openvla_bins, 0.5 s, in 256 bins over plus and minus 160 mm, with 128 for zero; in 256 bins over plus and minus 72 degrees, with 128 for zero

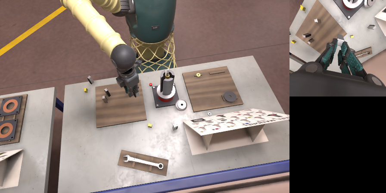R -60 -29 814, 5 46 89, 60 69 -39, 13. Base. Camera 993, -6 -45 -89

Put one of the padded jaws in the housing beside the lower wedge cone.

210 66 119 128 128 127 18 128 128 128
